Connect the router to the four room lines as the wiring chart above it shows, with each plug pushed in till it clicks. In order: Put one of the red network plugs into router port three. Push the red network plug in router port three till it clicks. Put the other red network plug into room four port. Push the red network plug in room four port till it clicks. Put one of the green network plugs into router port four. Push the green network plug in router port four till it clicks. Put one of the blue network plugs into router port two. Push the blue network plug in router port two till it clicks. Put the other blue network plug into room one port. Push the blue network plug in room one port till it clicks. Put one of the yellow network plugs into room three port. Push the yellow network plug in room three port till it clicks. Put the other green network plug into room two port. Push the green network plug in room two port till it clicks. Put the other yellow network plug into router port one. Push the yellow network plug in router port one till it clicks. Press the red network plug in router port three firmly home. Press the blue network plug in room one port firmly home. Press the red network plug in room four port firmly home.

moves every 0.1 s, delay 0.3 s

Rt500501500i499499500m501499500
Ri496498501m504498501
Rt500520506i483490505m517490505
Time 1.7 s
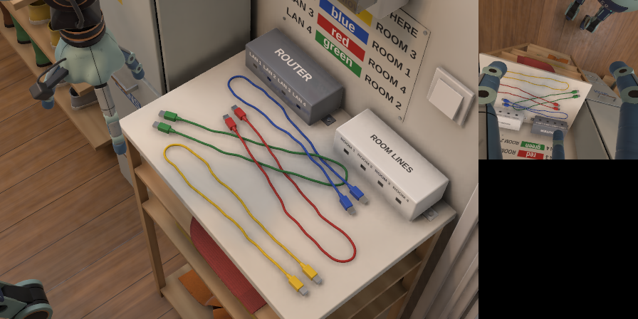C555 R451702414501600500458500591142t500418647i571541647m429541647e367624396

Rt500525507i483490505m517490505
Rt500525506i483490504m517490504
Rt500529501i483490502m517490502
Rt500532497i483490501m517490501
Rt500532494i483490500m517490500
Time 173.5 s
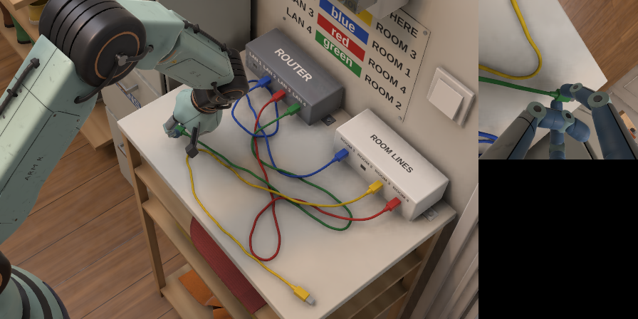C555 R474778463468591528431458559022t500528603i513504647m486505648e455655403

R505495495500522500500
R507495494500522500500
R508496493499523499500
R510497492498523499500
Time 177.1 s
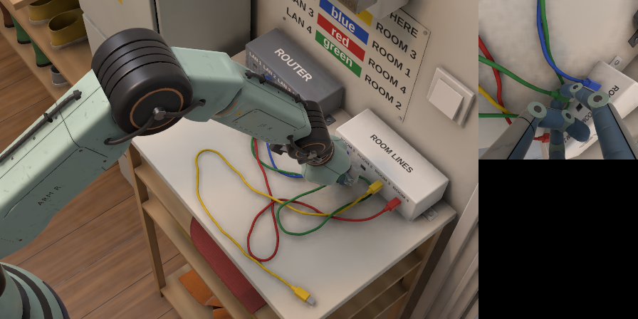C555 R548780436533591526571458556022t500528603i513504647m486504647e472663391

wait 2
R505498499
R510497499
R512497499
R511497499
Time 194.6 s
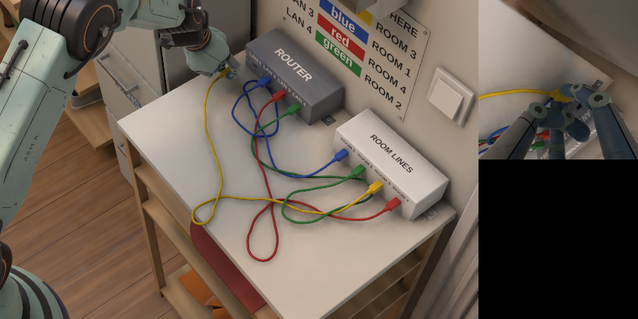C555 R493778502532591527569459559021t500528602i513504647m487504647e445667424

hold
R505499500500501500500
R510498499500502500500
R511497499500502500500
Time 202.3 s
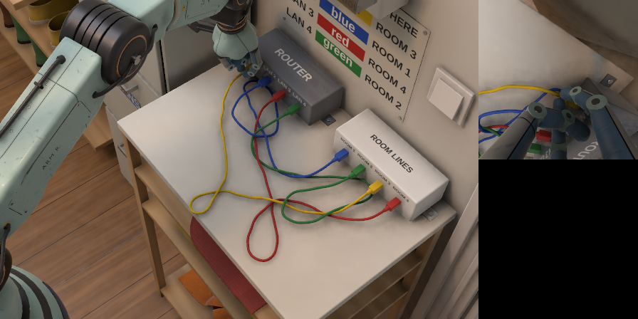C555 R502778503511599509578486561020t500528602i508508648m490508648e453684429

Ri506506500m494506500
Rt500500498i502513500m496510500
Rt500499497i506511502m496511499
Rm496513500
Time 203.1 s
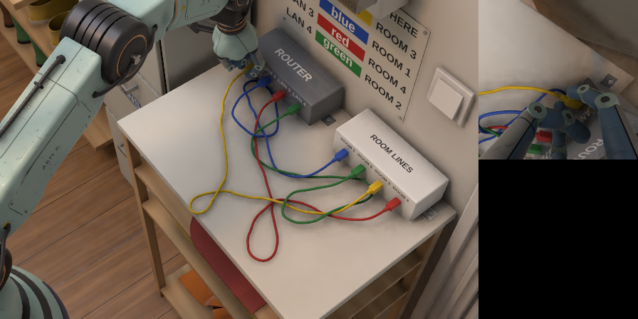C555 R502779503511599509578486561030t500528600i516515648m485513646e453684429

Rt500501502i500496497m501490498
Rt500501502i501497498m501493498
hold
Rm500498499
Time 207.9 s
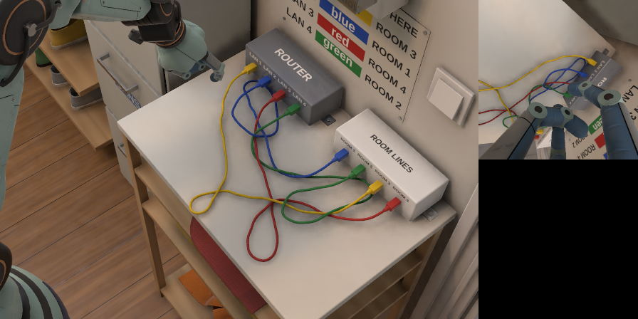C555 R486748472530592524573462557033t500527605i520512647m480511647e432637395

R536529513494500508500
R533527511495500507500
R530525510496500506500
R524520509497500504500t500500501
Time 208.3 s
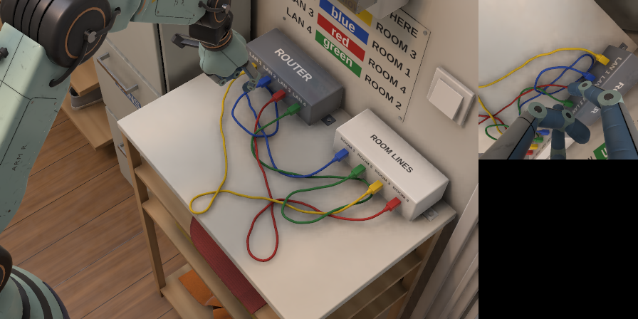C555 R501761478520597515576475560033t500528600i520512647m480511647e446651407

R519515507498500502500
R510508504t500500502
R503503501t500501502
Rt500501502
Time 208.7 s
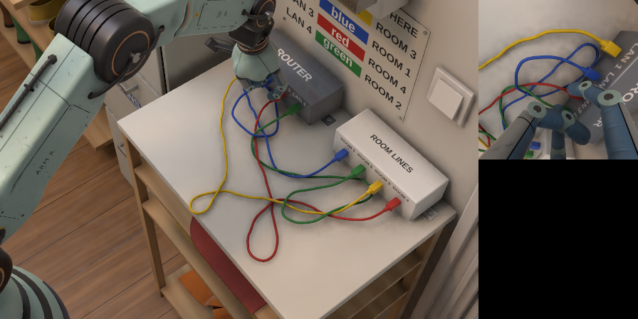C555 R513771482511599509578486561034t500528600i520512647m480511647e457668416

hold
R500501500
R502506501
R503512502
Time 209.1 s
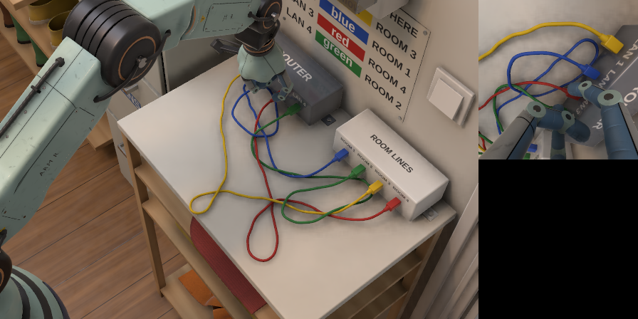C555 R515772482511599508578486561034t500529602i520512647m480511647e459672417

R503515502
R503514502
R502508501
hold
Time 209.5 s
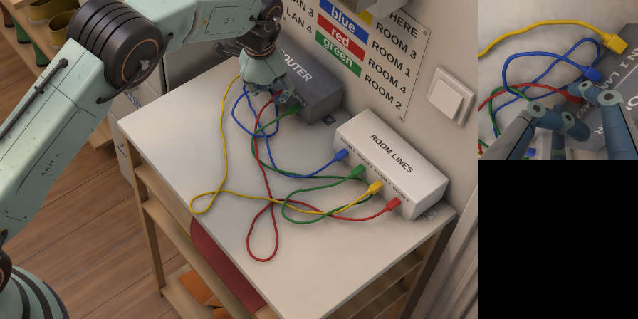C555 R515777483511599508578486561034t500529602i520512647m480511647e460675418

hold
hold
Ri492495500m508495500
Ri493496501m507496501
Ri493496501m507496501
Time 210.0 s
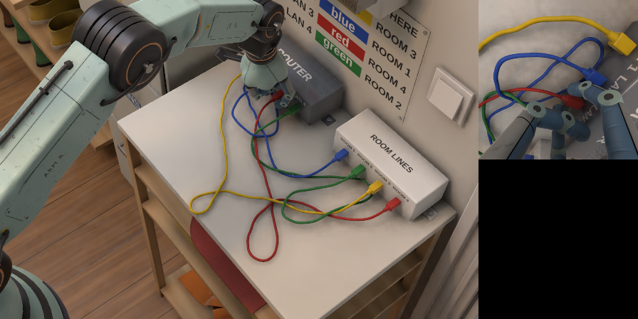C555 R516779483511599509578486561034t500529602i520512647m480511647e460676419

Ri492495499m508496499
Ri493496499m507496499
hold
Rm506497498
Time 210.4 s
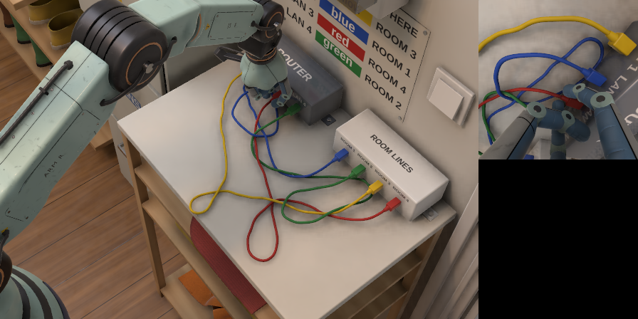C555 R516779483511599509578486561022t500529602i512507648m488507648e460676419

Ri497499499m508496497
Ri496498498m510495496
Rt500499499i494498497m510495495
Ri492498495m510495494
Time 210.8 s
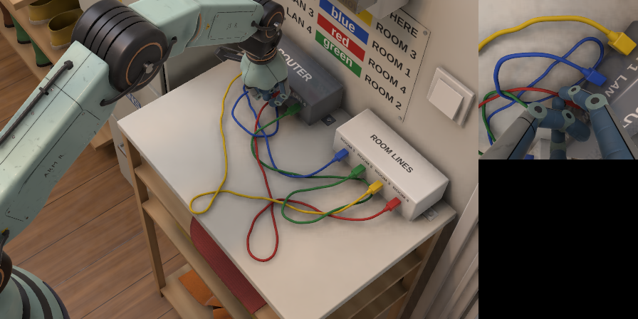C555 R516779483511599509578486561016t500529602i509505648m492505647e460676419

Ri490498495
Rt500500501i489498494m509497494
R501500501
R502500502
R502500502
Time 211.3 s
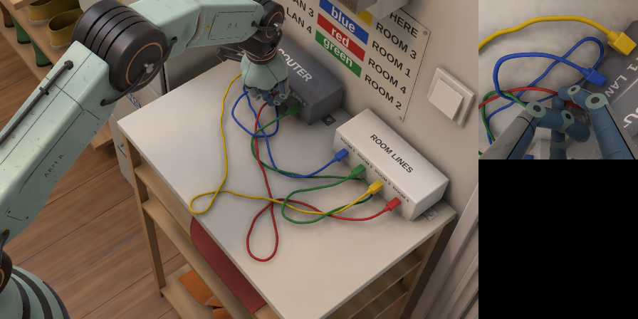C555 R516779483511599509578486561014t500528602i509504647m493503647e460676419

R502499502
R504499503
R506500505
R507500505
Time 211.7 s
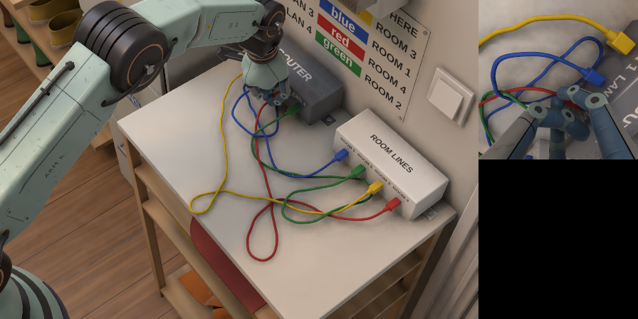C555 R517779484511599508578486561013t500528602i508502646m493501646e461677419

R506500505
R506500504t500500499i499510503m501512503
R505499504t500501500i499515504m499516505
Ri500515504m497517505
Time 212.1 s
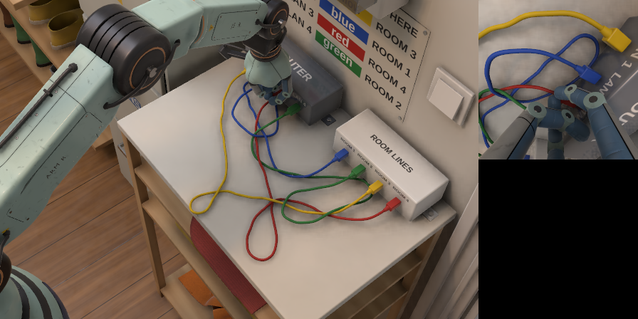C555 R518779485511599508578487561013t500528602i507498644m493497644e461680420

Ri502516505m496518506
R505501504t500499498i504518505m494519505
Ri505519505m493519505
R505502504
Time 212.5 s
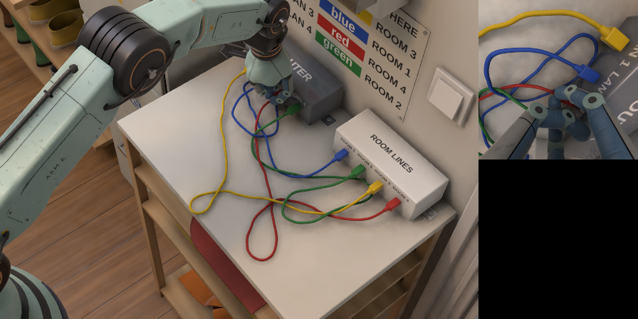C555 R518778485511599508578487561014t500529602i507500646m491499647e461680420

R501502501
R498501497
R499501498
Rt500500501i498497498m507496497
Ri496492496m514488493
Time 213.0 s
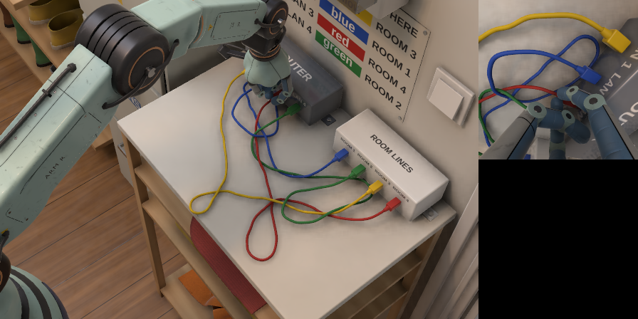C555 R517778484511599508578486561019t500528600i508507648m489507649e461678419

Rt500500502i495491494m513488493
Ri508503499m503500498
Ri506505500m494511503
R499500500i505508500m492516504
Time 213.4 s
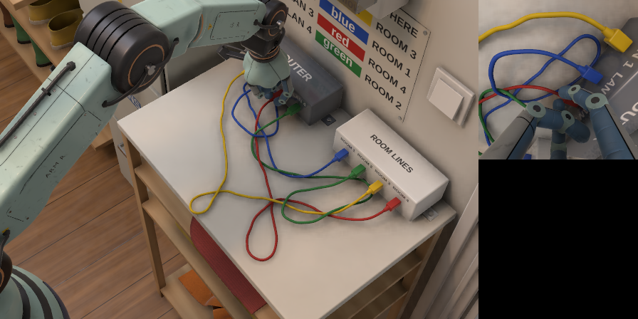C555 R517778484511599509578486561017t500528601i509503647m490505648e461677419

Rt500500498i508508502m490519504
Rt500500497i506505502m490521504
Ri504502502m493511502
Ri501500500m498494498
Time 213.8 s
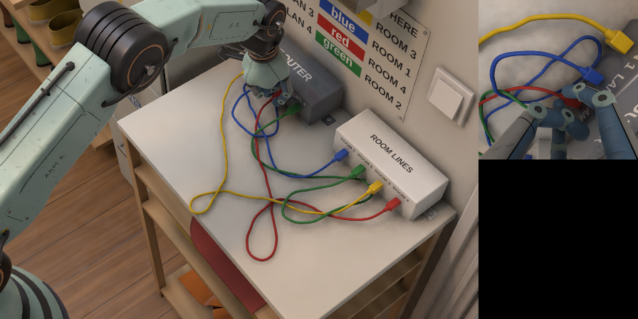C555 R517778484511599509578486561029t500528602i515509646m484515651e461677419

Rm498489498
Rt500500501i500500499m498490498
Rt500500502m500494498
Rm502496497
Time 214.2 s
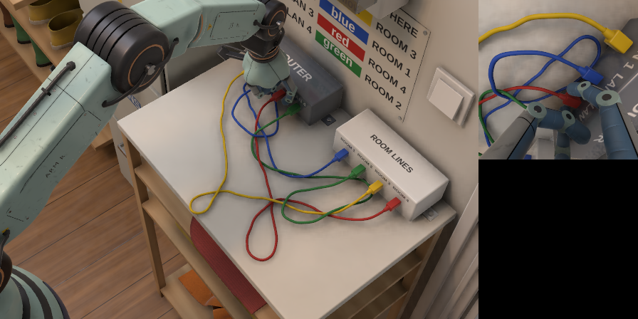C555 R517778484511599509578486561037t500528600i519511647m479521651e461678419

Rt500500502
hold
R499499499m500499499
R493492492
R488484483
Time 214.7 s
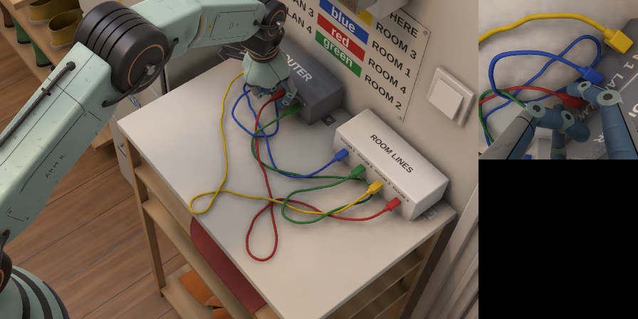C555 R517778484511599509578486561033t500528602i519511647m480512648e461677419

R489481471
R496484462
R506490458
R514496457
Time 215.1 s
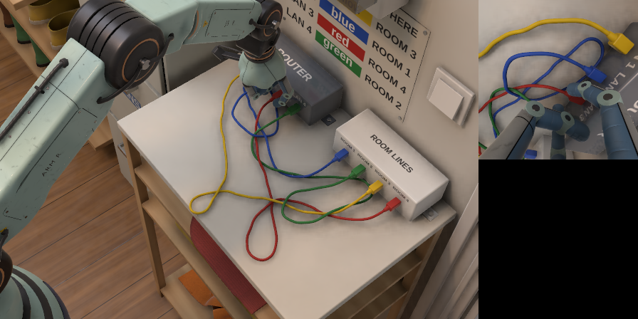C555 R514774479512599509578485561033t500528603i519511647m480511647e458667414

R521500460
R528501464
R535502471
R540503477
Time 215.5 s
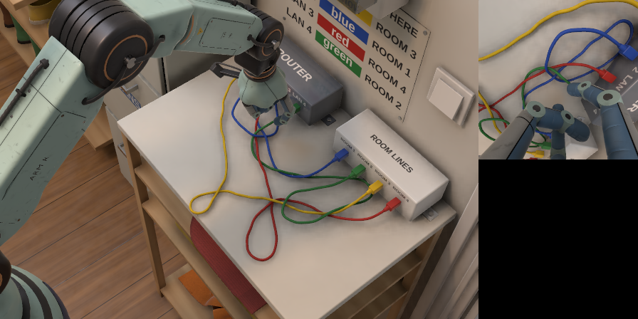C555 R517770461512599509578485561033t500528603i519511647m480511647e460659404

R540503482
R536503485
R530502488500500500500
R523501492
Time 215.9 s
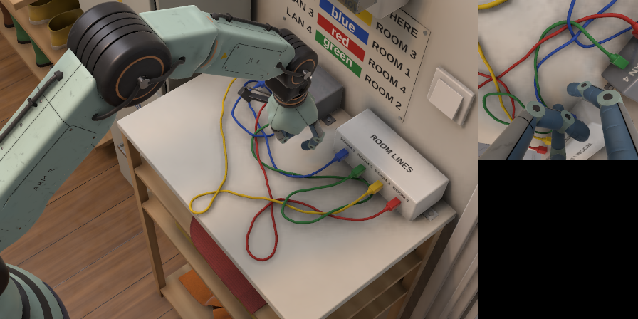C555 R533771449511599509578486561033t500528603i519511647m480511647e468664400

R513501495
hold
hold
hold
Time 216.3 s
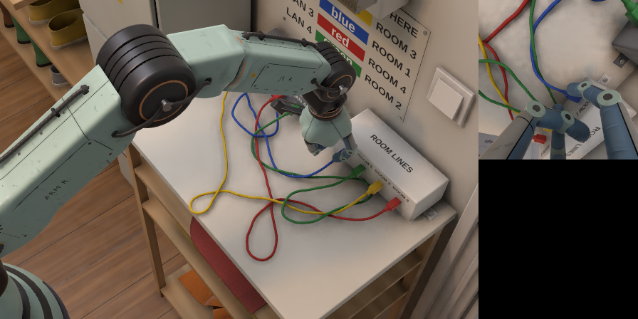C555 R544772444511599509578486561033t500528603i519511647m480511647e472669398

R501506502
R503513503
R503515503
R502513502
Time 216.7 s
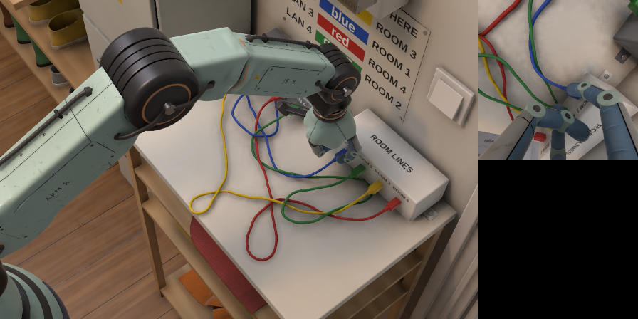C555 R545772444511599509578486561033t500528603i519511647m480511647e473670398

R501508502
hold
R500500500
hold
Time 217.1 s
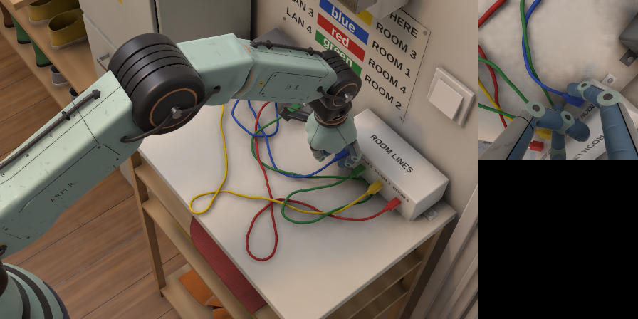C555 R546778445511599508578486561033t500528603i519511647m480511647e475674399

hold
R500501500
R500502500
hold
hold
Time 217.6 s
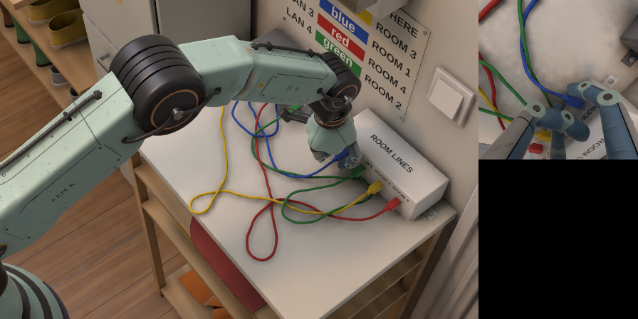C555 R546778445511599509578486561033t500528603i519511647m480511647e475674400

hold
hold
Ri492496501m508496501
Ri493496501m507496501
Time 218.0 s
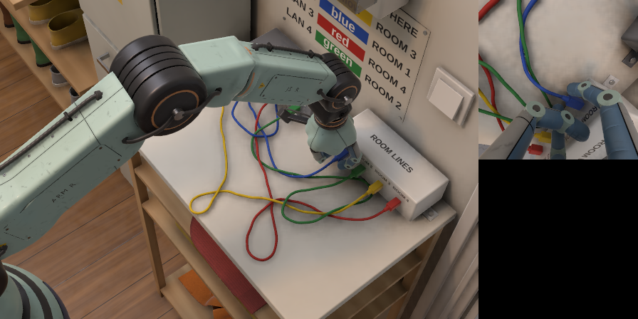C555 R546779445511599509578486561033t500528603i519511647m480511647e475675400

Ri493496501m507496501
Ri492495499m508495499
hold
hold
Ri497498499m506497498
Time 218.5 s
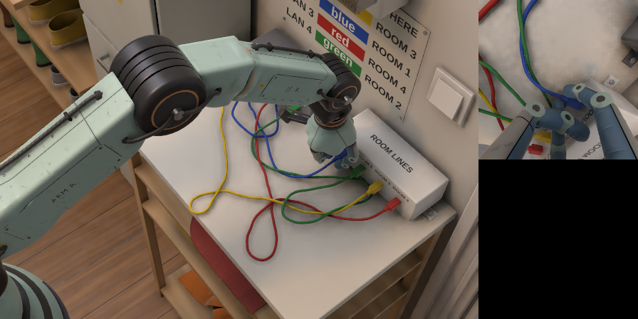C555 R546779445511599509578486561024t500528603i513508648m486508648e475675400

Ri495498497m508496496
Ri493497496m511496495
Rt500500498i491497495m512495494
Rt500500497i490497494m514495492
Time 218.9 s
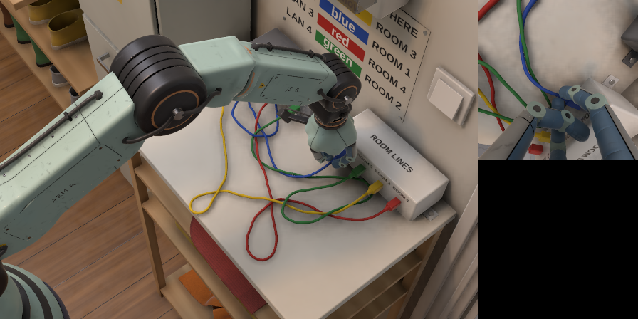C555 R546779445511599509578486561017t500528603i509505648m491505648e475675400

Ri488497494m514495492
hold
R500499501
R502499502
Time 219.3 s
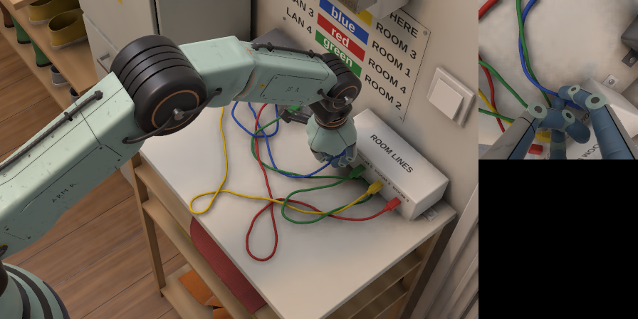C555 R546779445511599509578486561015t500528600i509504647m492504647e475675400

R502499502
R502499501
R504499503
R506499505
R506499505i497505500m501505500
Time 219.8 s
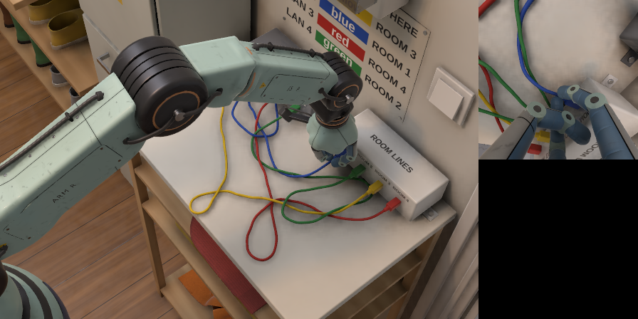C555 R547779446511599508578486561014t500528600i509502647m492502647e475676400

R506500505i496511501m502511501
R505500504i496513502m502514502
R505500504i497514502m501514502
Ri498514502m501515503
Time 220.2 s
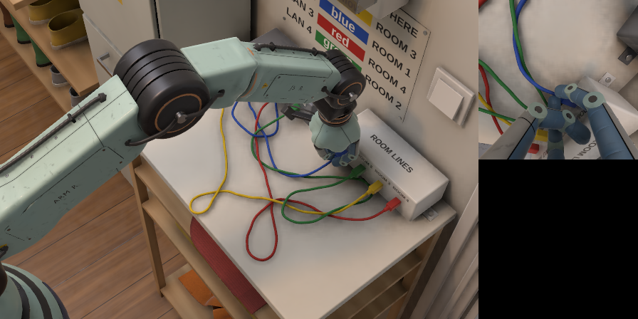C555 R548778447511599508578487561014t500528600i509498646m492498646e476677400

Rt500500501i499515503m500515504
hold
hold
R500501501
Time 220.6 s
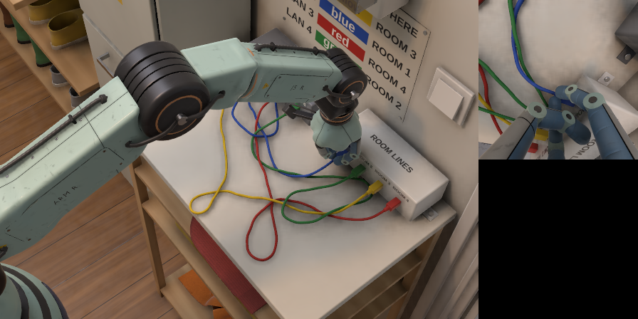C555 R548778447510599508578487561014t500528600i508500646m491500646e476678401

R496501497
hold
R500502500
Rt500500499i498495497m504495497
R502501502i498492496m504493495
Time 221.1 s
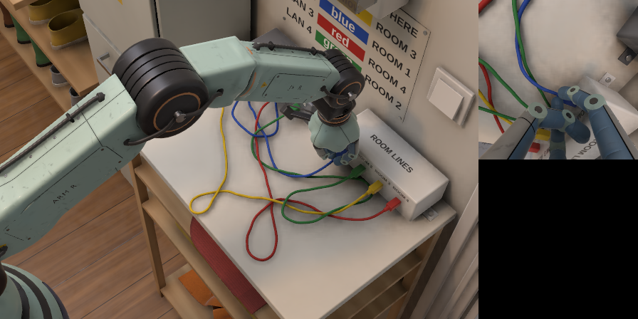C555 R547778446511599508578486561017t500528601i508507648m491506648e475675400

Ri508502500m492503500
Rt500500501i506506500m494506500
Ri504511500m496510500
Rt500500502i506508502m495514501
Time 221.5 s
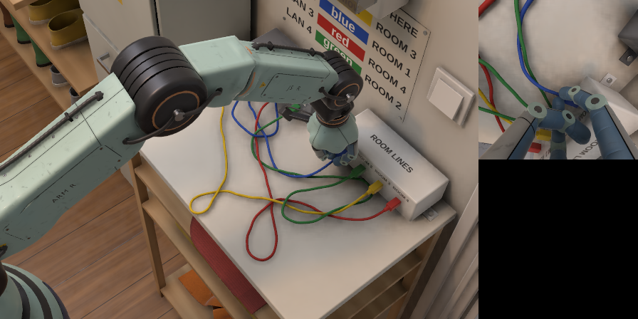C555 R547778446511599508578486561015t500528600i508502646m491503646e475676400

Rt500500502i504505502m493516502
Ri505504503m491517503
Ri502500501m495502502
Ri501498499m499492499
